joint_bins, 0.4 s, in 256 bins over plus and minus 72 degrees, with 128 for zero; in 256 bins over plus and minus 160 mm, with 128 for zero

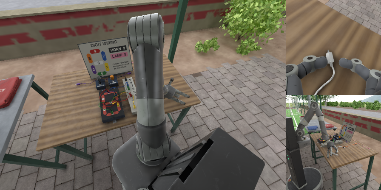R joints 29 30 -22 140 -146 34 -107, 273 -454 831, -1 -71 -71, -99 -11 12, 24, tips 0 -25 158, 30 125 157, 0 23 160, -30 124 157. Torso joints 697. Base. Head -41 53. Camera -4 108 1558, 46 -39 -80, -65 -76 0

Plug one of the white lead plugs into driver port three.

159 125 151 131 101 135 122 41 128 128 128 128 128 128 128 128 128 128 128 128 128 128 128 128 128 128
